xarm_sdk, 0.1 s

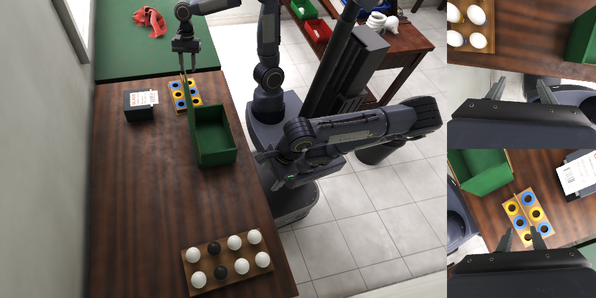R 382 -338 145, 9 31 -95, 88 -48 -7, 37. L 303 264 166, 14 -3 -99, -11 -99 1, 66. Camera 636 579 944, -25 -50 -83, -92 38 5
right.set_servo_cartesian([381.5, -337.7, 144.7, -175.6, -18.5, 60.0])
right.set_gripper_position(287)
left.set_servo_cartesian([302.7, 263.7, 165.8, 179.2, -7.9, -6.1])
left.set_gripper_position(512)

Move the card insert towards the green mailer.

right.set_servo_cartesian([396.3, -322.3, 129.9, -178.1, -22.6, 74.5])
right.set_gripper_position(241)
left.set_servo_cartesian([302.8, 325.7, 174.0, 179.9, -9.8, -7.7])
left.set_gripper_position(481)
